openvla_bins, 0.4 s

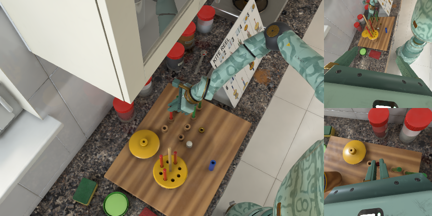R 38 -4 1312, -59 33 74, 10 -88 47, 10. L 62 415 700, 6 -35 94, 85 52 14, 110. Camera 1325, -3 -47 -88

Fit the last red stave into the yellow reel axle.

127 125 93 128 128 128 1 128 128 128 128 128 128 255
